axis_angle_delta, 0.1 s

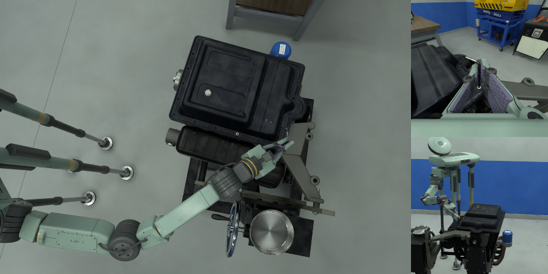R 513 831 1018, 2 94 -33, 100 -3 0, 4. Camera 476 552 1885, -14 9 -99, 56 83 0

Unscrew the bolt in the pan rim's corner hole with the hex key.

position: 0.0 0.0 -0.3; rotation: -0.72 0.26 0.65 0.7; gripper: 0.0
